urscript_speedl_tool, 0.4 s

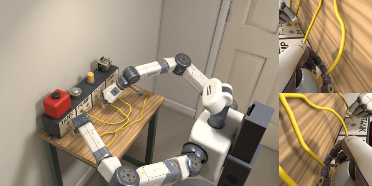R -127 1140 1225, -49 80 35, -49 8 -87, 0, tips 18 37 107, 19 54 108, 7 45 62, -10 43 56, -22 42 51. L -243 1140 1018, -58 80 17, -49 -17 -86, 0, tips 18 -35 107, 19 -52 107, 7 -45 63, -10 -43 56, -22 -42 51. Camera 1173, 3 65 76, 100 -5 0

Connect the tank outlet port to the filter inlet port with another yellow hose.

speedl(in_tool([-0.009, 0.001, 0.003, 0.04, 0.01, 0.05]), a=5) # right
rq_move(254) # right
set_thumb([0.000, 0.000, 0.000]) # right
set_index([0.000, 0.000, 0.000]) # right
set_middle([0.000, 0.000, 0.000]) # right
set_ring([0.000, 0.000, 0.000]) # right
set_little([0.000, 0.000, 0.000]) # right
speedl(in_tool([-0.007, -0.003, 0.004, -0.02, 0.00, 0.00]), a=5) # left
rq_move(255) # left
set_thumb([0.000, 0.000, 0.000]) # left
set_index([0.000, 0.000, 0.000]) # left
set_middle([0.000, 0.000, 0.000]) # left
set_ring([0.000, 0.000, 0.000]) # left
set_little([0.000, 0.000, 0.000]) # left
